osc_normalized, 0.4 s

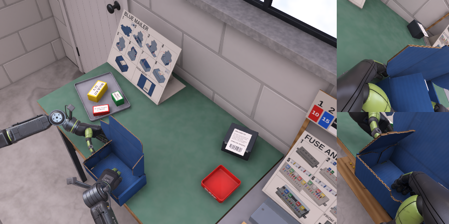R 436 47 868, -5 23 -97, 90 44 6, 75, tips 15 2 125, 21 92 126, 4 92 125, -12 92 122, -28 94 108. L 520 161 925, -14 -95 -27, -94 4 34, 95, tips 16 6 123, 21 -104 125, 4 -104 125, -13 -104 121, -28 -103 103. Base. Camera 235 -542 2012, 43 47 -77, 74 -67 0

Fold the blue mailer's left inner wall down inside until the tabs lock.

[-0.001, 0.001, 0.001, 0.000, 0.000, 0.000, -0.62, 0.000, 0.000, 0.000, 0.000, 0.000, 0.000, 0.001, 0.000, 0.006, 0.000, 0.000, 0.000, 0.000, 0.000, 0.000, -0.038, -0.048, -0.045, 0.228, -0.115, 0.219, -0.96, 0.000, 0.000, 0.000, 0.000, 0.000, 0.000, 0.000, 0.000, 0.000, 0.000, 0.000, 0.000, 0.000, 0.000, 0.000, 0.000, 0.000, 0.000]
